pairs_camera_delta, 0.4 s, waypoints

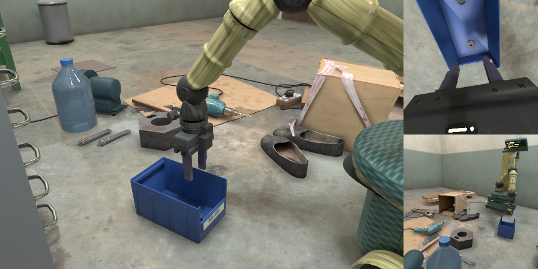R -16 94 902, 2 89 45, 56 -39 74, 52. Camera 675, -2 -89 -46

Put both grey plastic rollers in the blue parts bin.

position x=+0 y=-30 z=-15 rotation rx=+0.0 ry=+0.1 rz=-0.2
